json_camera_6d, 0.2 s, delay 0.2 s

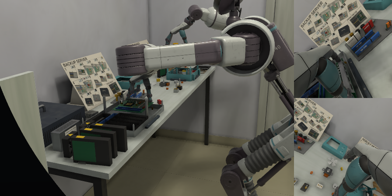R 207 -351 2060, 3 96 29, -92 -9 38, 119, tips 21 -14 152, 30 130 154, 6 130 154. L -46 1 1665, -2 99 15, 92 7 -39, 80, tips 22 10 153, 21 -126 154, 9 -56 79. Base. Camera 1325, -4 -96 -29
{"right": {"position": [0.207, -0.351, 2.060], "rotation": [-0.390, 0.281, -0.877, -0.920, -0.086, 0.381], "gripper": 0.119, "thumb": [0.021, -0.014, 0.152], "index": [0.030, 0.130, 0.154], "middle": [0.006, 0.130, 0.154]}, "left": {"position": [-0.046, 0.001, 1.665], "rotation": [0.393, -0.133, 0.910, 0.919, 0.074, -0.386], "gripper": 0.080, "thumb": [0.022, 0.010, 0.153], "index": [0.021, -0.126, 0.154], "middle": [0.009, -0.056, 0.079]}, "base": [0.000, 0.000, 0.000]}

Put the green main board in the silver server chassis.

{"right": {"position": [0.208, -0.351, 2.060], "rotation": [-0.390, 0.281, -0.877, -0.920, -0.086, 0.381], "gripper": 0.119, "thumb": [0.021, -0.014, 0.152], "index": [0.030, 0.130, 0.154], "middle": [0.006, 0.130, 0.155]}, "left": {"position": [-0.045, 0.004, 1.666], "rotation": [0.393, -0.129, 0.911, 0.919, 0.077, -0.386], "gripper": 0.065, "thumb": [0.022, -0.032, 0.156], "index": [0.023, -0.084, 0.157], "middle": [0.009, -0.056, 0.079]}, "base": [0.000, 0.000, 0.000]}
